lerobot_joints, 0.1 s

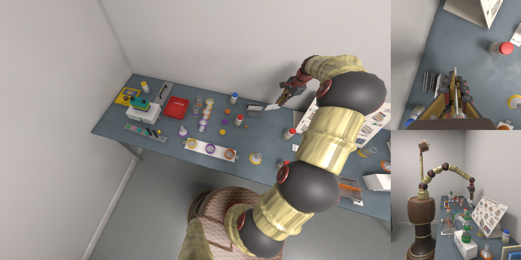R joints 10 34 19 67 1 58 53, 741 -120 184, 2 0 -100, -90 -44 -2, 2. Torso joints 283. Base. Camera 42 210 895, 45 14 -88, 30 -95 0
{"j1.pos": 9.8, "j2.pos": 34.3, "j3.pos": 18.9, "j4.pos": 67.3, "j5.pos": 0.5, "j6.pos": 57.9, "j7.pos": 53.5, "grip.pos": 1, "t1.pos": 282.9, "forward.pos": 0.0, "left.pos": 0.0, "turn_left.pos": 0.0}

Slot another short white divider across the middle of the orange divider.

{"j1.pos": 14.1, "j2.pos": 29.7, "j3.pos": 20.9, "j4.pos": 72.4, "j5.pos": 0.4, "j6.pos": 55.2, "j7.pos": 41.6, "grip.pos": 0, "t1.pos": 282.8, "forward.pos": 0.0, "left.pos": 0.0, "turn_left.pos": 0.0}
